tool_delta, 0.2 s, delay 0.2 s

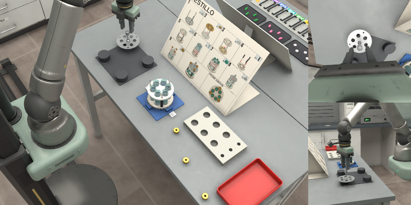R -117 1046 1153, 0 100 0, 84 0 -54, 36. Base. Camera 2004, 0 81 59, 100 0 0

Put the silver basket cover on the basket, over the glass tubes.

R499500503500500500500 B500500500
